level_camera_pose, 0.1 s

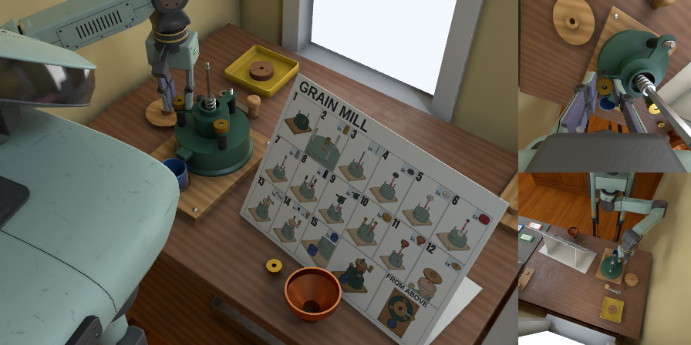R -161 857 1003, 0 100 0, 98 0 -22, 26. Base. Camera 1004, 0 73 68, 100 1 0
R460714501500600500598500478026 B500500500

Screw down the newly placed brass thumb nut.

R459714501500600500573500432018
